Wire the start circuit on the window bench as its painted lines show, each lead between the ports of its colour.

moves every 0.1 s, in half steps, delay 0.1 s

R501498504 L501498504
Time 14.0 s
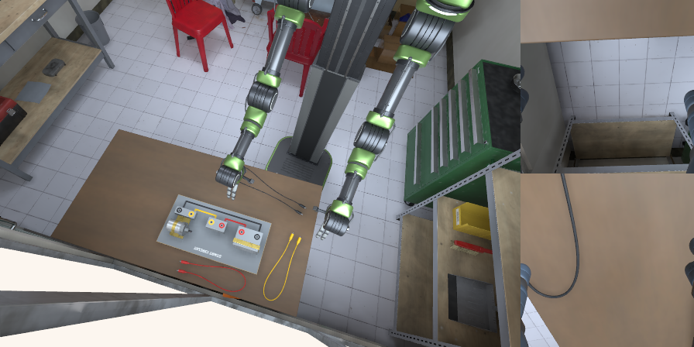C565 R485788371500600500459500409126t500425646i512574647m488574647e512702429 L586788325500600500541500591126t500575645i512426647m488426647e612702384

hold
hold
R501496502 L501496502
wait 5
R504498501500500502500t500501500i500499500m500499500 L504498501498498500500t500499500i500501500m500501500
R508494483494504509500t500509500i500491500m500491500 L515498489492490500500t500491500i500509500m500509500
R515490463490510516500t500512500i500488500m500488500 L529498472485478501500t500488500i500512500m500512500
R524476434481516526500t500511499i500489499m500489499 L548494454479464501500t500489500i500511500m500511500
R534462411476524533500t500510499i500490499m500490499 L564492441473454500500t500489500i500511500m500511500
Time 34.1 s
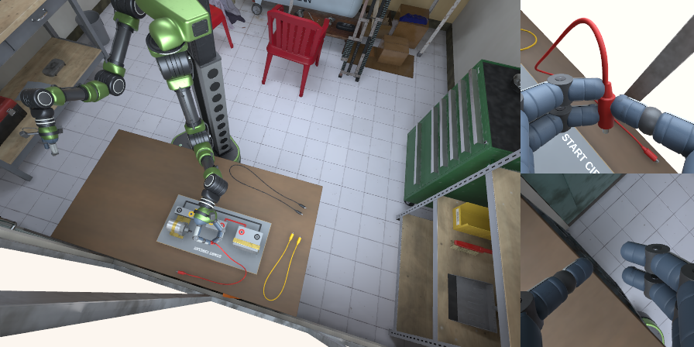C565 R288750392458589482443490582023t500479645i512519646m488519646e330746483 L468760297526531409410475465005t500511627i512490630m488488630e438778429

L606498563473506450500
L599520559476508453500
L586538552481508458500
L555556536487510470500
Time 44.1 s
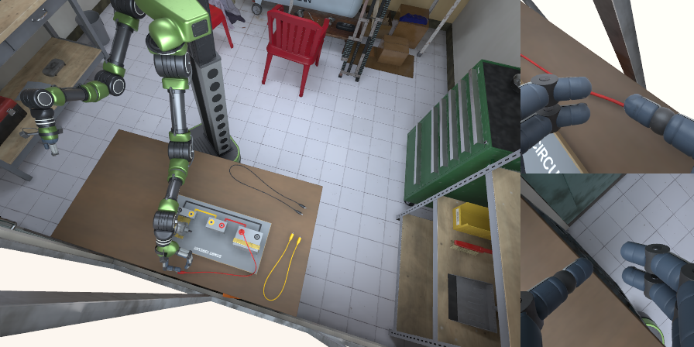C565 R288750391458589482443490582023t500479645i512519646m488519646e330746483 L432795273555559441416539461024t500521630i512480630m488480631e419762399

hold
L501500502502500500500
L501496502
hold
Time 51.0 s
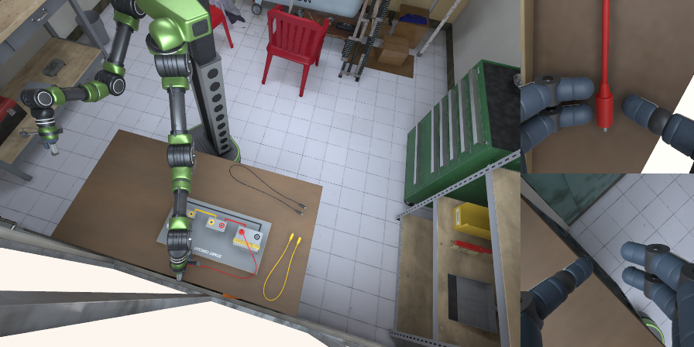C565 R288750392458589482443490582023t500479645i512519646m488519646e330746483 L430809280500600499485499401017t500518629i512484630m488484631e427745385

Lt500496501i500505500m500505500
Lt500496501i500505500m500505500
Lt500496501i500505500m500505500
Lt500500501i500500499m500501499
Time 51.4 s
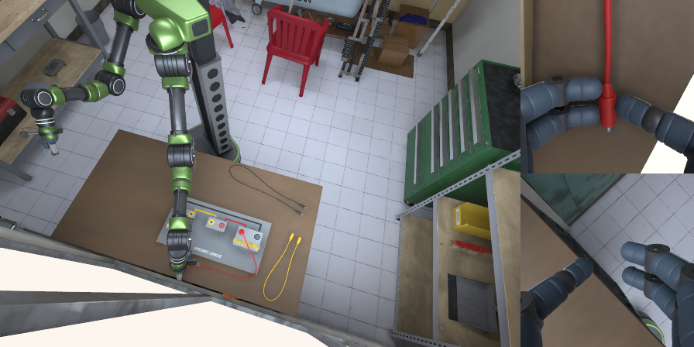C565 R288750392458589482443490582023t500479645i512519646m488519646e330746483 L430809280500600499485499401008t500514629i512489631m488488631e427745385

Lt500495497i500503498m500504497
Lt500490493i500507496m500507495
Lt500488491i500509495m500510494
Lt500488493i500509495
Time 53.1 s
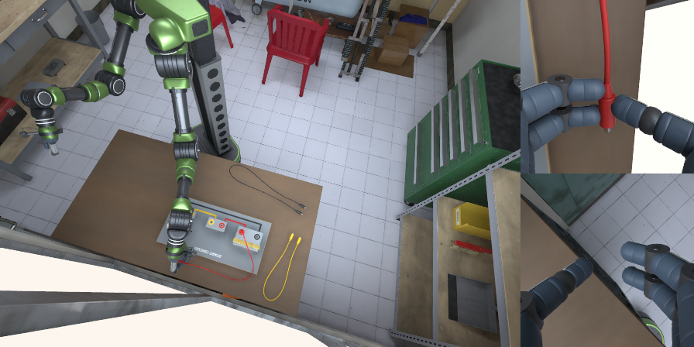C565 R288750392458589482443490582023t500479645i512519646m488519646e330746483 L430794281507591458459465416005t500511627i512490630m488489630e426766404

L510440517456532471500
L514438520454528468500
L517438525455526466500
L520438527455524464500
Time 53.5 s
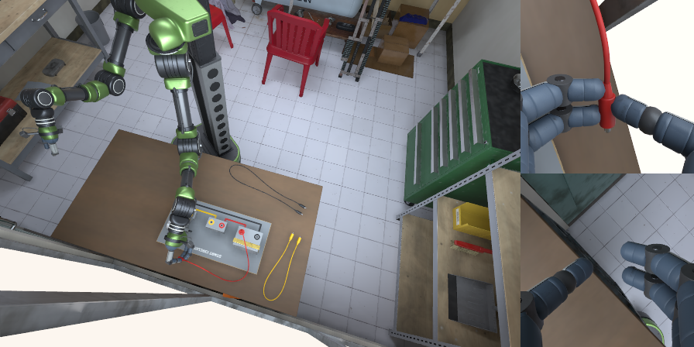C565 R288750392458589482443490582023t500479645i512519646m488519646e330746483 L432782284513573433437454437005t500511627i512490630m488489630e427773415

L525436531456522461500
L528436536456520459500
L533436541457518457500
L542440547457516457500
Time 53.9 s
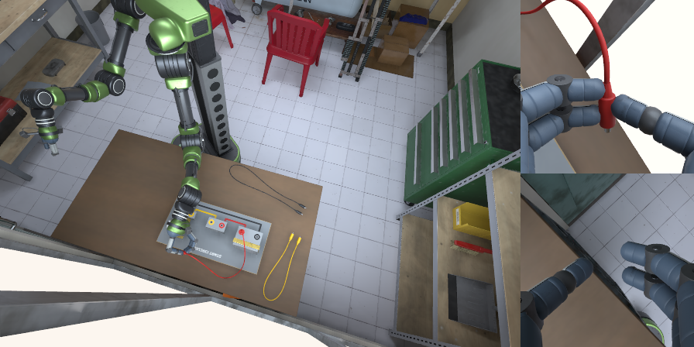C565 R288750392458589482443490582023t500479645i512519646m488519646e330746483 L437771289519548414419458459005t500511627i512490630m488489630e428778425

L552450556461514456500
L562462566464514454500
L572480575469514451500
L581496581473516450500
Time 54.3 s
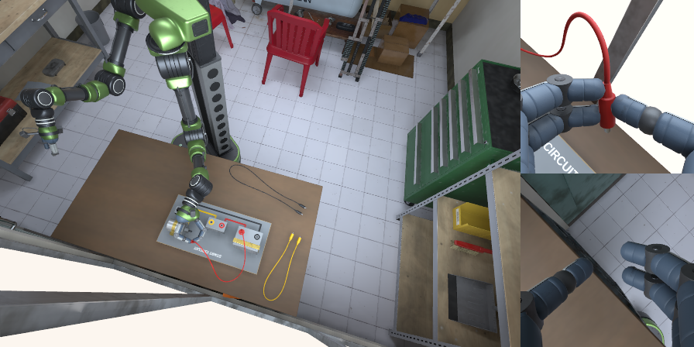C565 R288750392458589482443490582023t500479645i512519646m488519646e330746483 L448763300520522405407475475005t500511627i512490630m488489630e430782436

L588516587477520451500
L590532588478526454500
L585554582481534460500
L572570569485538470500
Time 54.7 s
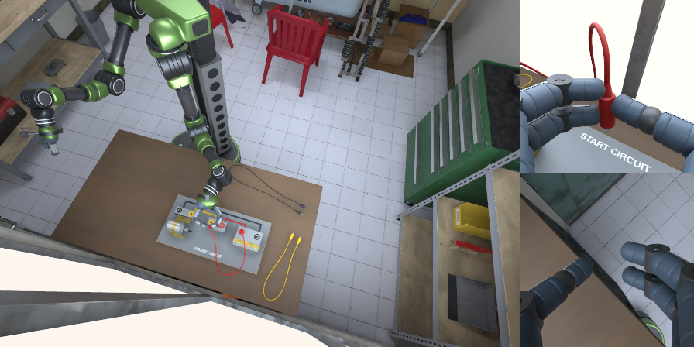C565 R288750392458589482443490582023t500479645i512519646m488519646e330746483 L463768315509504400400501492005t500511627i512490630m488489630e433784445

L547574544490538483500
L524568520496532493500
L509542506500520500500
L501520502
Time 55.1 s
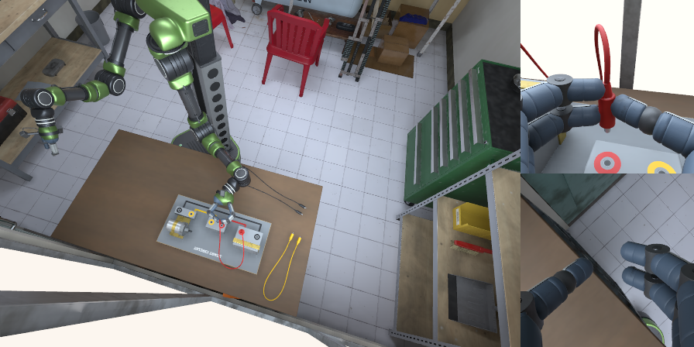C565 R288750392458589482443490582023t500479645i512519646m488519646e330746483 L469780320489499401401508511005t500511627i512490630m488489630e439782441

hold
hold
hold
hold
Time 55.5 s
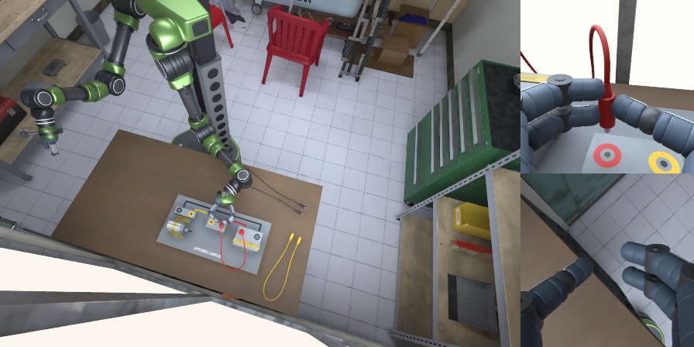C565 R288750392458589482443490582023t500479645i512519646m488519646e330746483 L468781320488500401401508512005t500511627i512490630m488489630e439782441

hold
L500516502499500496500
L497532503498502493500
L497536503
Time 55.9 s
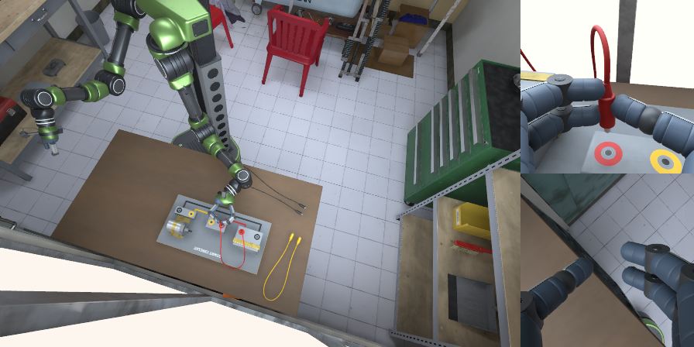C565 R288750392458589482443490582023t500479645i512519646m488519646e330746483 L468783320487500401401510512005t500511627i512490630m488489630e439782441

L499526504499500498500
L501516502
L501512502
hold
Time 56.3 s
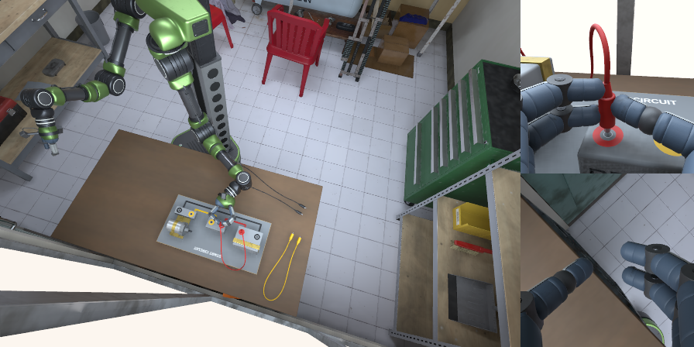C565 R288750392458589482443490582023t500479645i512519646m488519646e330746483 L468788320487499401401511512005t500511627i512490630m488489630e439782441

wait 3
L500500502
L500504502
L500510502
L501512502
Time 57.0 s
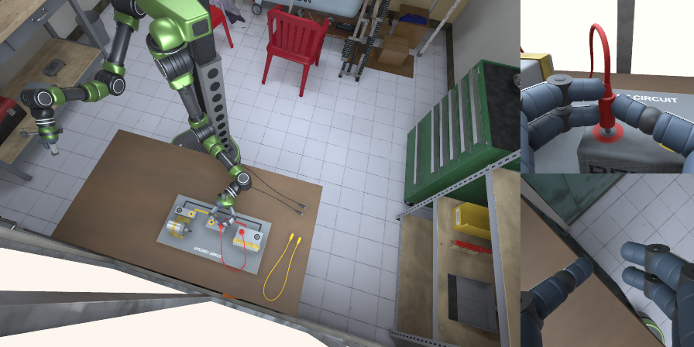C565 R288750392458589482443490582023t500479645i512519646m488519646e330746483 L468788320487499401401511512005t500511627i512490630m488489630e439782441

L501514502
L501516502
L501518502
L500516502
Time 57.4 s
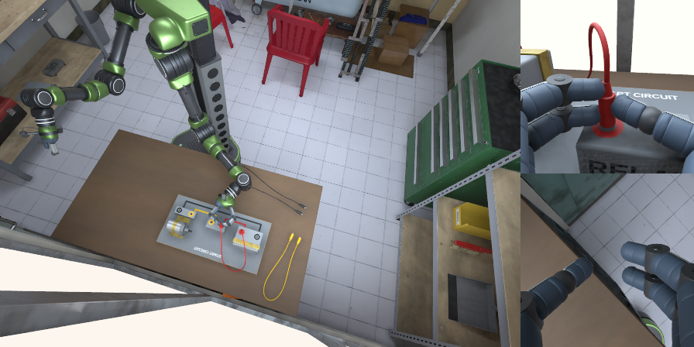C565 R288750392458589482443490582023t500479645i512519646m488519646e330746483 L468790320487499401401511512005t500511627i512490630m488489630e439782441

hold
hold
L501504502
L501498502
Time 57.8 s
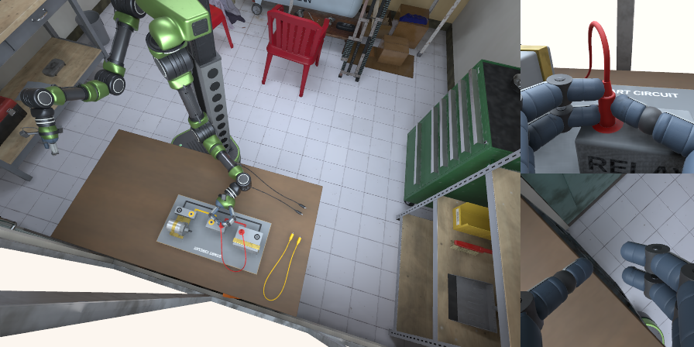C565 R288750392458589482443490582023t500479645i512519646m488519646e330746483 L468790320487499401401511512005t500511627i512490630m488489630e439782441

L501496502
L501494502
hold
hold
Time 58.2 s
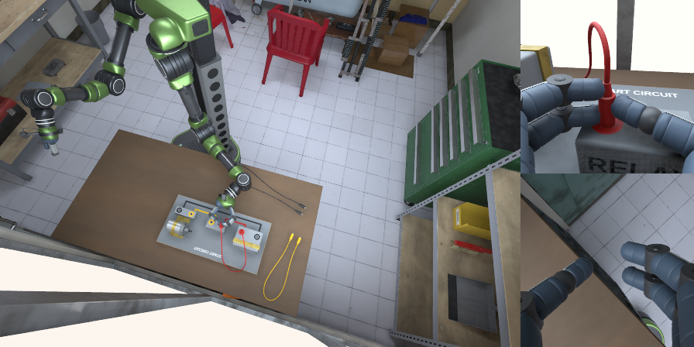C565 R288750392458589482443490582023t500479645i512519646m488519646e330746483 L468790320487499401401511512005t500511627i512490630m488489630e439782441

Rt500499500i500501500m500501500
Rt500492503i500508503m500508503
Rt500475505i500525505m500525505
Rt500462503i500541502m500541502
Rt500458498i500541498m500541498
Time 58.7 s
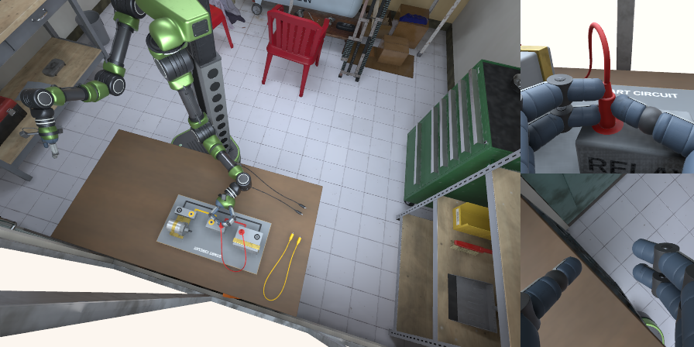C565 R288750392458589482443490582070t500456650i512543652m488543652e330746483 L468790320487499401401511512005t500511627i512490630m488489630e439782441

Rt500469495i500531495m500531495
hold
hold
hold
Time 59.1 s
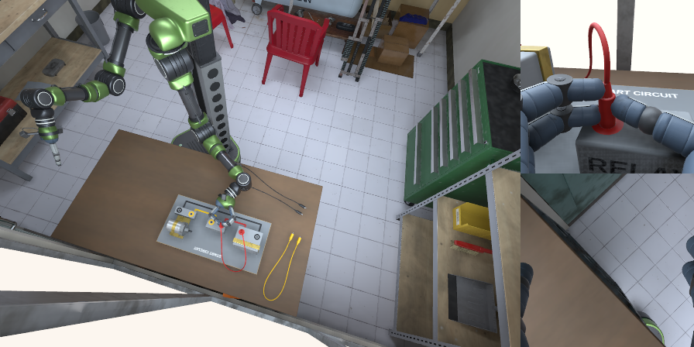C565 R288750392458589482443490582126t500425646i512574647m488574647e330746483 L468790320487499401401511512005t500511627i512490630m488489630e439782441

Rt500504500i500497500m500497500 Lt500490494
Rt500512500i500488500m500488500 Lt500494496i500505497m500506497
Rt500512500 Lt500502500i500498499m500498499
Rt500511499i500490499m500490499 Lt500507502i500493501m500493500
Rt500511499i500490499m500490499 Lt500507502i500492501m500493500
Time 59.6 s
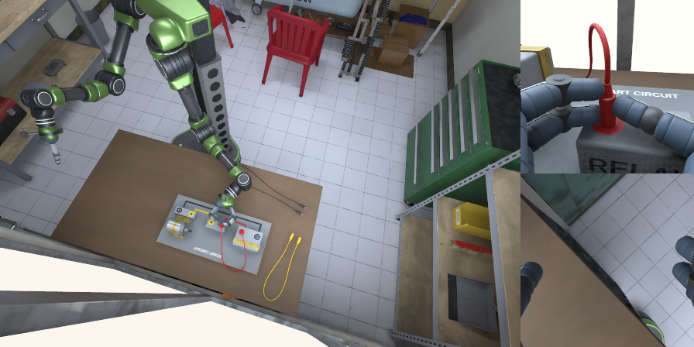C565 R288750392458589482443490582105t500439646i512561647m488561647e330746483 L468790320487499401401511512010t500514628i512487629m488487630e439782441

Rt500511500i500489500m500489500 Lt500506502m500494501
Rt500512500i500488500m500488500 L500500502t500503501i500497501m500498501
Rt500512496i500488497m500488497 Lt500501500
Rt500512492i500488493m500488493
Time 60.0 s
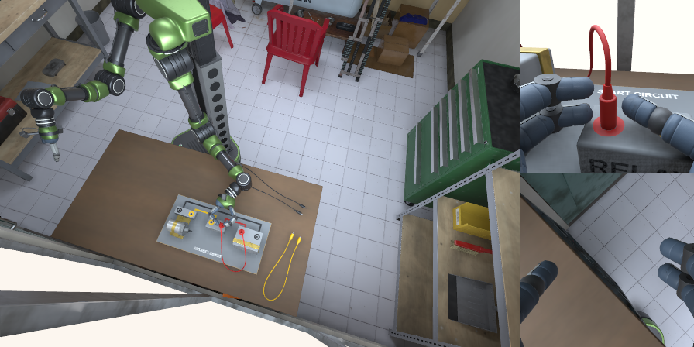C565 R288750392458589482443490582075t500454645i512546646m488546646e330746483 L468790320487499401401511512021t500520629i512482631m488482631e439782441

Rt500514485i500487486m500487486 Lt500499500
Rt500512488i500488487m500488487
Rt500511492i500489491m500489491
Rt500510497i500490497m500490497
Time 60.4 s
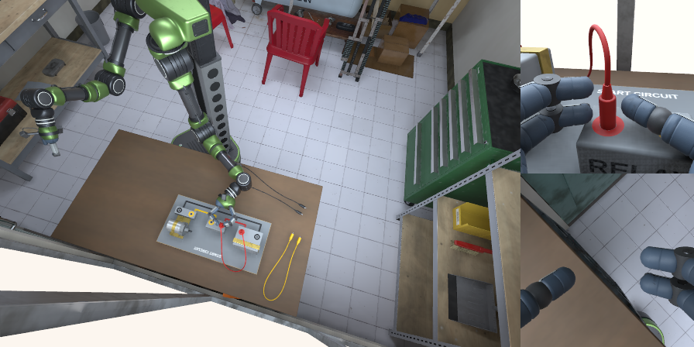C565 R288750392458589482443490582043t500470630i512530631m488530631e330746483 L468790320487499401401511512020t500519629i512482631m488482631e439782441

Rt500506499i500494499m500494499
Rt500505500i500495500m500495500
Rt500501500i500499500m500499500
Rt500508496i500494498m500494498
Rt500502500i500497500m500497500
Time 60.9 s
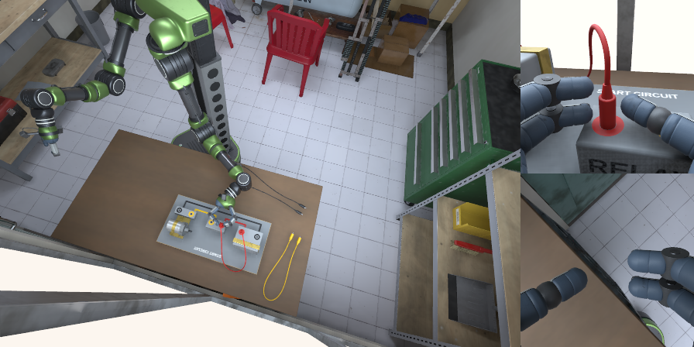C565 R288750392458589482443490582029t500477629i512523631m488523631e330746483 L468790320487499401401511512020t500519629i512482631m488482631e439782441

Rt500507497i500495498m500495498
Rt500498502i500501501m500501501
Ri500501501m500501501
Rt500497502i500501501m500501501 L501496513
L502492525
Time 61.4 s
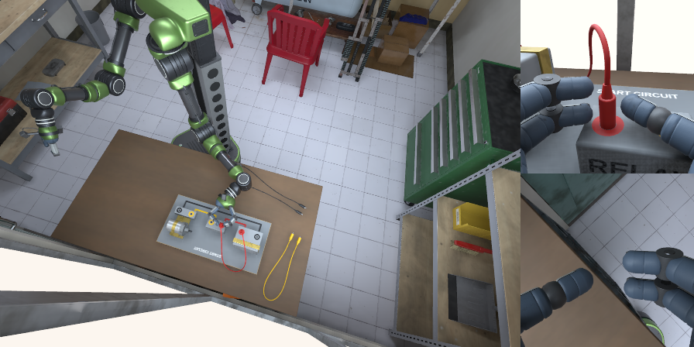C565 R288750392458589482443490582024t500479629i512520630m488520630e330746483 L468790320487499401401511512020t500519629i512482631m488482631e439782441

L505480547495496497500
L506460559491492494500
L495424556484488490500
L477396546482490489500t500502500i500498500m500498500
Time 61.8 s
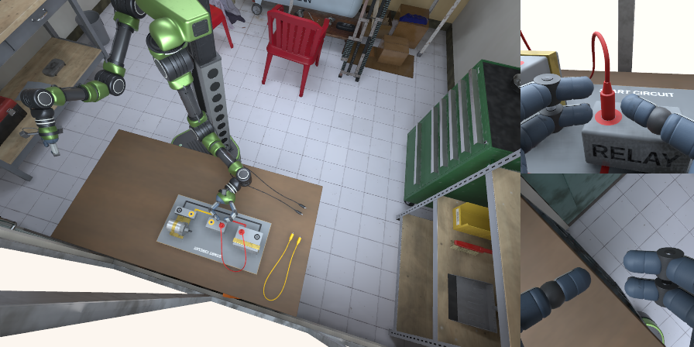C565 R288750392458589482443490582024t500479629i512520630m488520630e330746483 L469785328490496401401514509020t500519629i512482631m488482631e434784448

L439394539481496491500
L406410541484504496500
L384430544488512499500
L374440546492518498500
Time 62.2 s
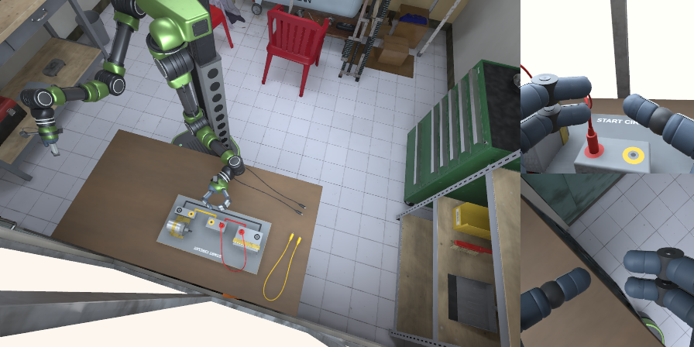C565 R288750392458589482443490582024t500479629i512520630m488520630e330746483 L457768335492487401402519506024t500521629i512480631m488480631e425786458

L373446548495524495500
L373446550496528491500
L376444552495534486500
L378442553494536482500
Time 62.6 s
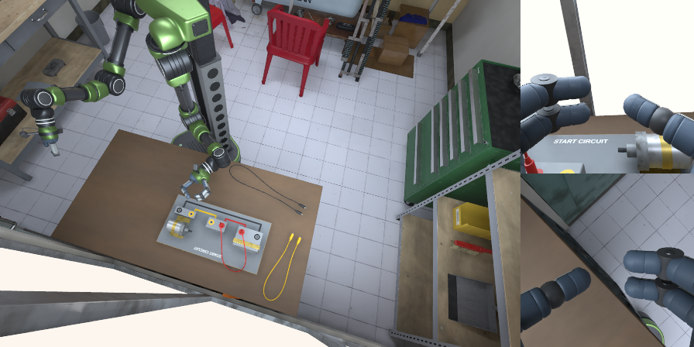C565 R288750392458589482443490582024t500479629i512520630m488520630e330746483 L434758343477485404404523519024t500521630i512480631m488480631e420786466

L382440554493538476500
L386442553492540473500
L404448547492536473500
L425458537493530478500
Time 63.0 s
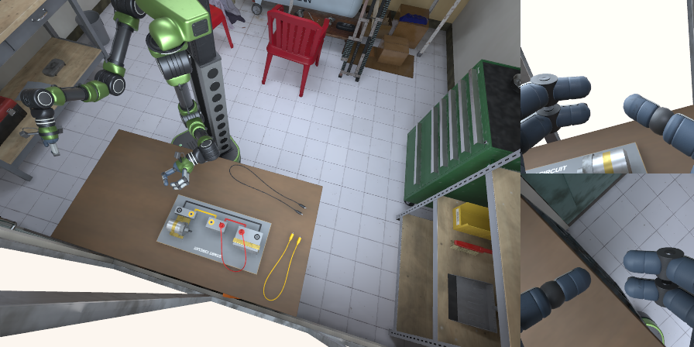C565 R288750392458589482443490582024t500479629i512520630m488520630e330746483 L412748353454487412415537539024t500521630i512480631m488480631e420786466

L455474524495518486500
hold
hold
hold
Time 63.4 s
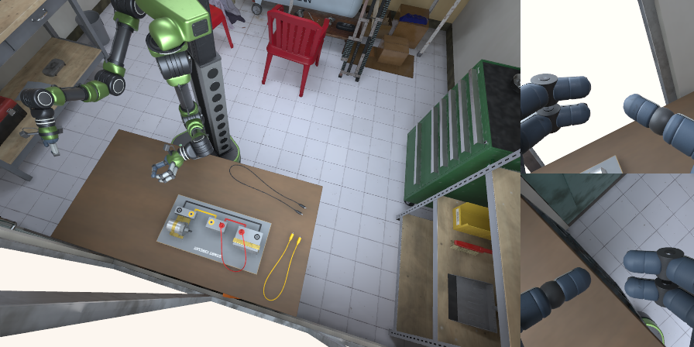C565 R288750392458589482443490582024t500479629i512520630m488520630e330746483 L404744357444488418423544546024t500521630i512480631m488480631e421786464

hold
B499502502
B495509506
B489518513
B482528520
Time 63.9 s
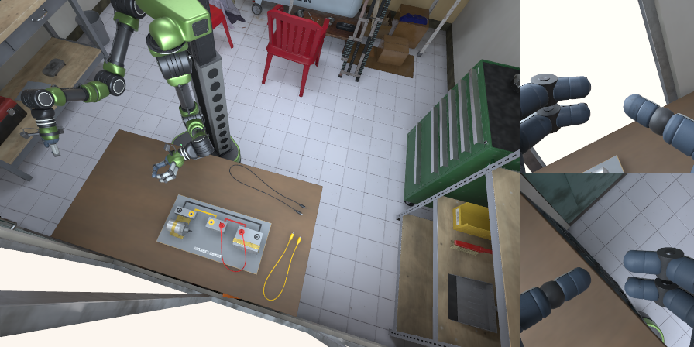C565 R291750390459589481442490581024t500479629i512520630m488520630e334746480 L407743356445488417423545545024t500521630i512480631m488480631e426786462

B477537527
B472544532
B468549536
B466553538
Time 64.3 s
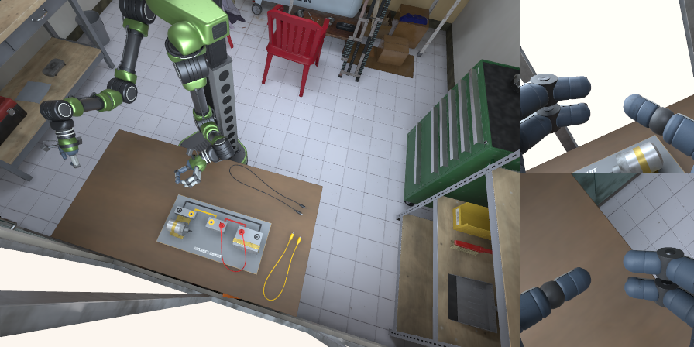C565 R322750372460589478435490576024t500479629i512520630m488520630e358746465 L440744349452488413419544538024t500521630i512480631m488480631e451786456

B464556540
B464556541
B464555541
B466552539
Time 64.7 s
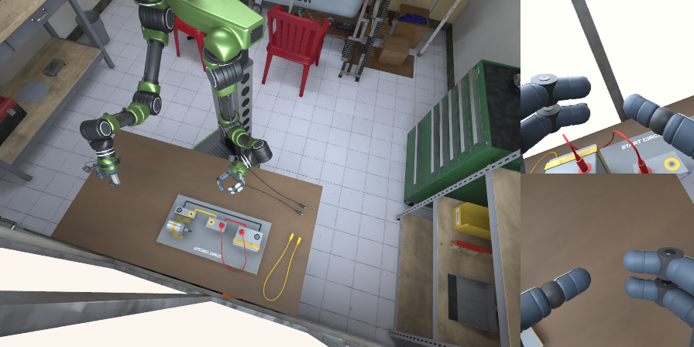C565 R367750352463589473427490567024t500479629i512520630m488520630e392746449 L487744343463488408415544528024t500521630i512480631m488480631e485786451

B469547535
B474541531
B479535525
B484527519
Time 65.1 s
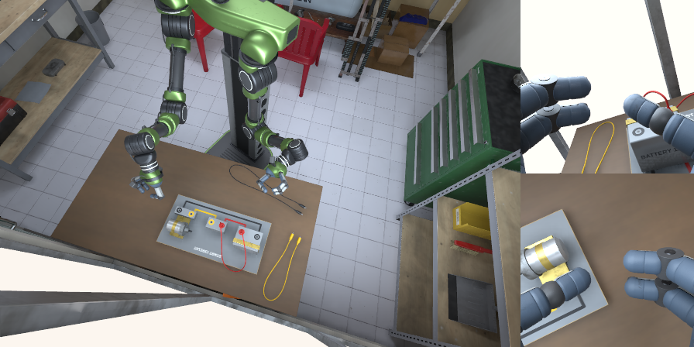C565 R406750340466589470420490559024t500479629i512520630m488520630e419746439 L527744343473488404412544519024t500521630i512480631m488480631e511786450

B489517512
B495507506
B499505504
B499511507
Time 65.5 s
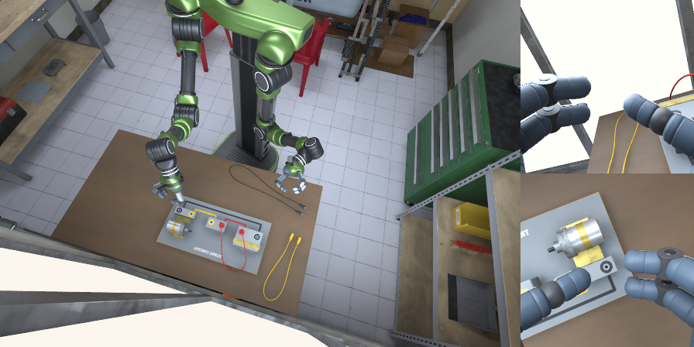C565 R418750337467589469418490557024t500479629i512520630m488520630e426746437 L539744344476488404412544517024t500521630i512480631m488480631e518786451

B496521512
B493531518
B491539523
B490546527
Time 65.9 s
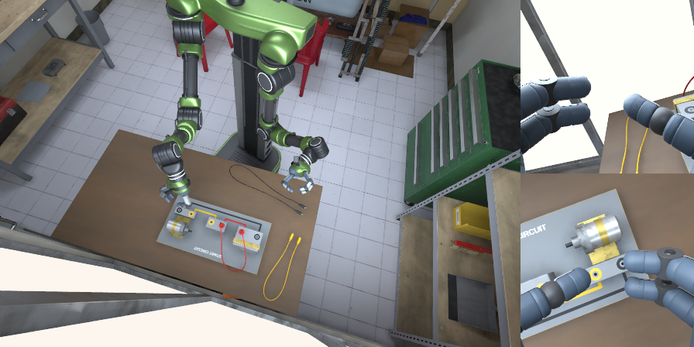C565 R433750330469589467416490553024t500479629i512520630m488520630e441746429 L553743342480488403411545513024t500521630i512480631m488480631e532786447

B489552530
B488556532
B487558534
B487559536
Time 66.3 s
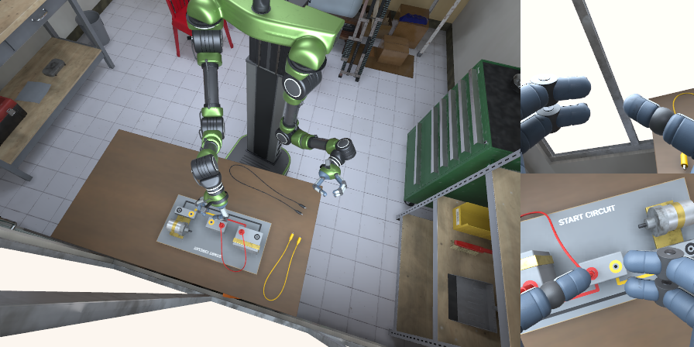C565 R471750317472589464411490545024t500479629i512520630m488520630e470746415 L590744340489488401411545505024t500521630i512480631m488480631e559786442

B487560537
B487559535
B487556533
B489551531
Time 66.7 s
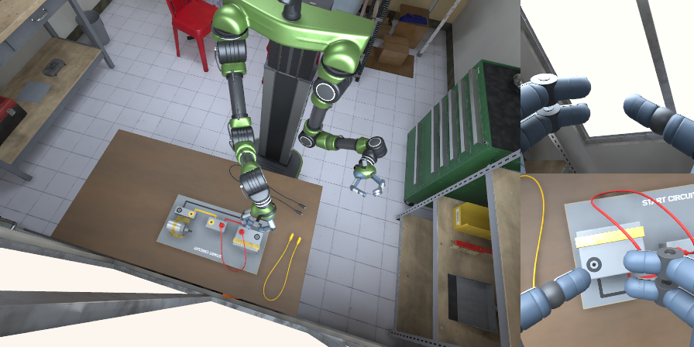C565 R516750306475589462407490536024t500479629i512520630m488520630e503746404 L631744342500488401411544495024t500521630i512480631m488480631e589786441

B490546528
B492540524
B493532519
B496523514
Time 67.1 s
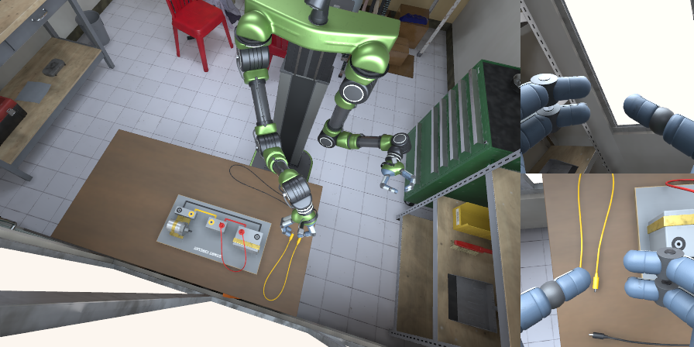C565 R549750302479589460405490528024t500479629i512520630m488520630e526746399 L661744346508488401411544488024t500521629i512480631m488480631e609786441

B497514509
hold
hold
hold
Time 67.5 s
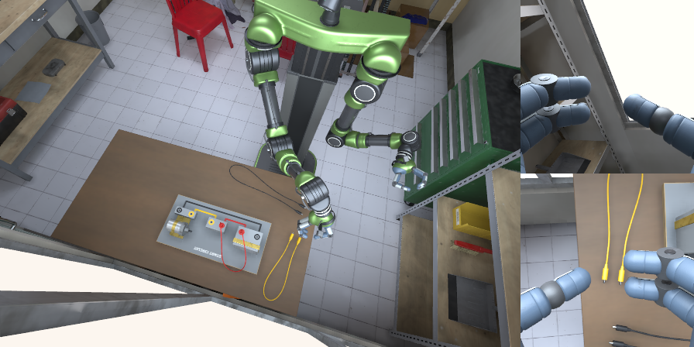C565 R558750301479589459404490526024t500479629i512520630m488520630e530746398 L669744348510488401411544486024t500521630i512480631m488480631e613786442

hold
hold
hold
hold
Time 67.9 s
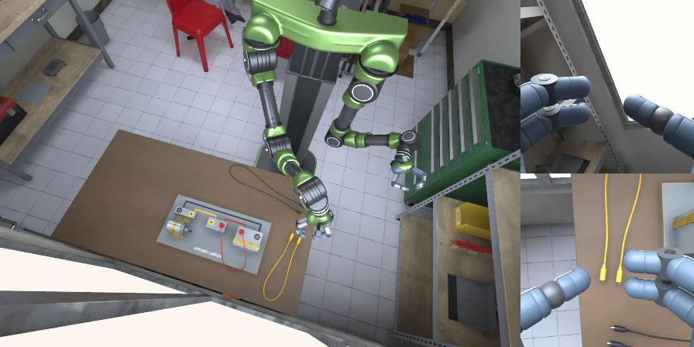C565 R557750301480589459404490526024t500479629i512520630m488520630e531746398 L668744348510488401412544486024t500521630i512480631m488480631e613786441

hold
hold
hold
hold
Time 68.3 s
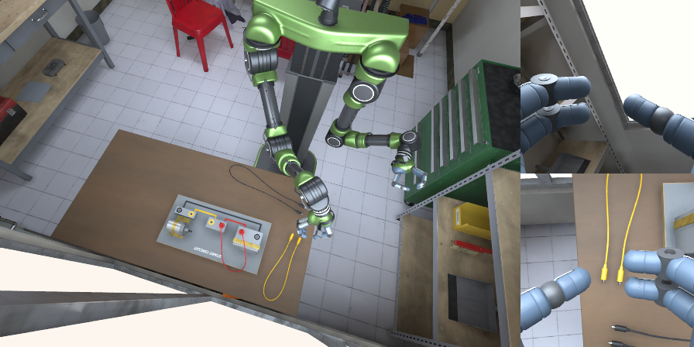C565 R557750301480589459404490526024t500479629i512520630m488520630e531746398 L668744348510488401412545486024t500521630i512480631m488480631e613786442

hold
R495514505505502497500
R490534508512506493500
R485562513519510488500
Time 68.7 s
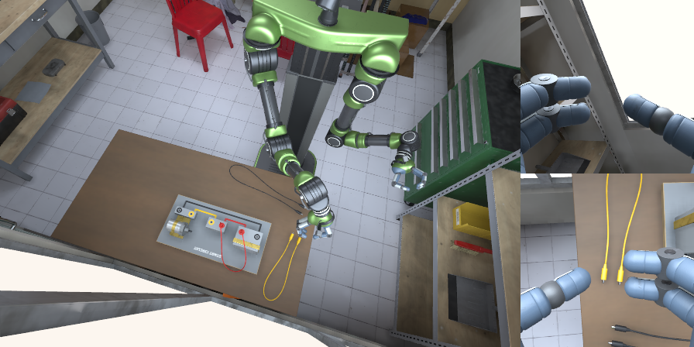C565 R557751301480590461404490527024t500479629i512520630m488520630e530746398 L669744348510488401412544486024t500521630i512480631m488480631e613786441

R481584518524512485500
R476604523529516482500
R473616526533518481500
R473622528534520479500
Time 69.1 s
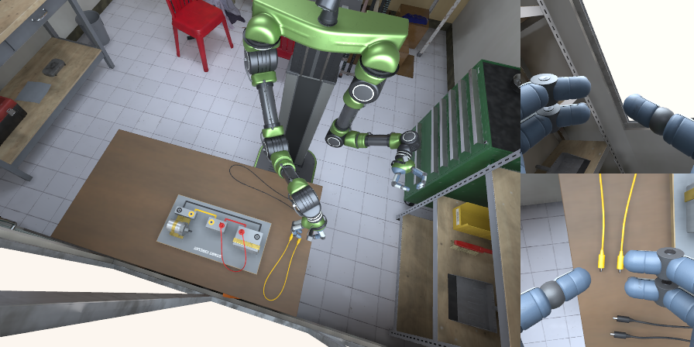C565 R554767304486596477406494533024t500479629i512520630m488520630e525750399 L668744348510488401412544486024t500521630i512480631m488480631e613786442

R475620529530518478500
R477602527525516481500
R482580524518514484500
R488544516511508490500
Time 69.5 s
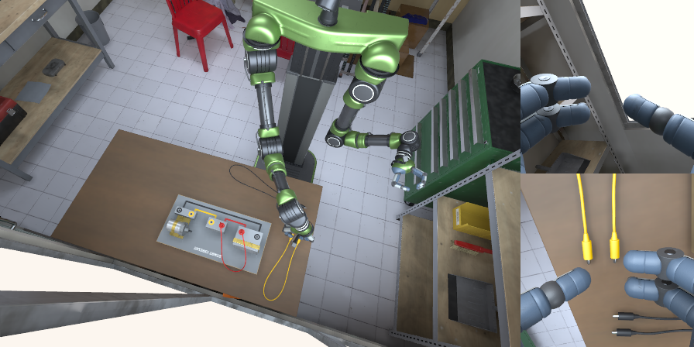C565 R550788309497600497410499543024t500479629i512520630m488520630e520754402 L668744348510488401412544486024t500521630i512480631m488480631e613786441

R494520509
hold
hold
hold
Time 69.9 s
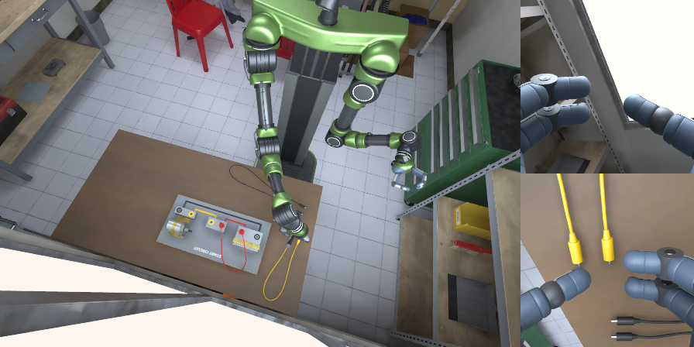C565 R549793311500600500411500545024t500479629i512520630m488520630e520754402 L668744348510488401412544486024t500521630i512480631m488480631e613786441

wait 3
R500496502
hold
R500498502
hold
hold
R500536502
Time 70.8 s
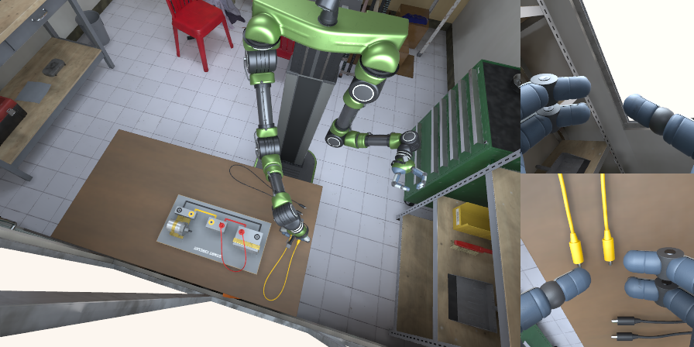C565 R549792310500600500411500545024t500479629i512520630m488520630e520754402 L668744348510488401412544486024t500521630i512480631m488480631e613786441

R499572504500502498500t500504498i500497499m500497499
R499584504t500502500i500498500m500498500
R497566503t500505498i500497499m500497499
R499544504t500499501i500500501m500500501
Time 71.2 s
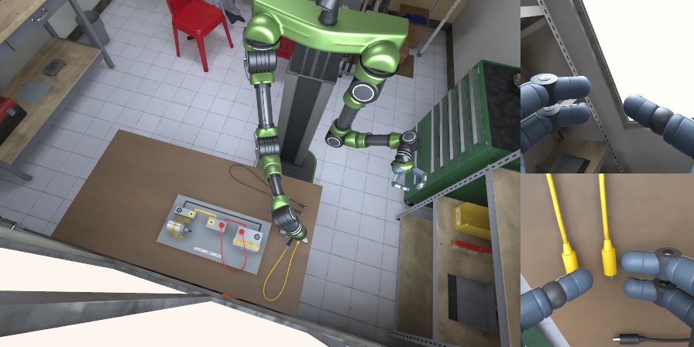C565 R549804310500600500411500546020t500481629i512518630m488518630e519756404 L668744348510488401412544486024t500521629i512480631m488480631e613786441

R499530504t500499501i500500501m500500501
R500518502
R500510502
R498504501
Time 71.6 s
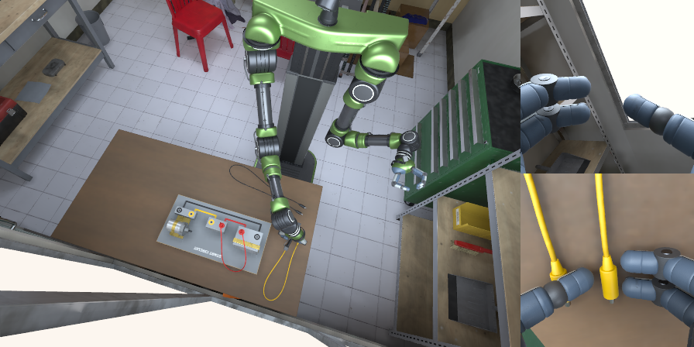C565 R549809311501600500411500546019t500481629i512518631m488518631e519756404 L668744348510488401412544486024t500521630i512480631m488480631e613786441

hold
hold
Rt500503501i500495500m500495500
Rt500504501
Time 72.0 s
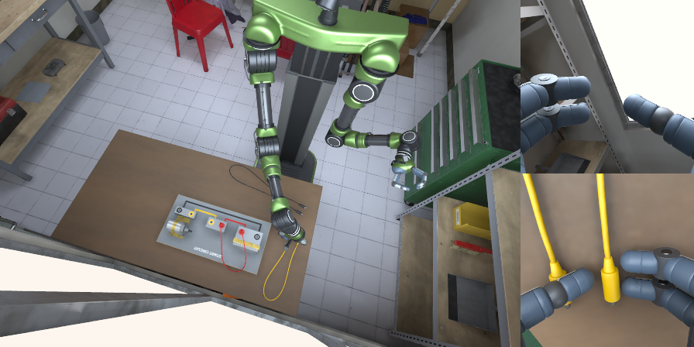C565 R549809310501600500411501546018t500482629i512517631m488517631e519756404 L668744348510488401412544486024t500521630i512480631m488480631e613786441

Rt500504501i500495500m500495500
Rt500505501i500495500m500495500
Rt500505501i500495500m500495500
Rt500499500i500494499m500499499
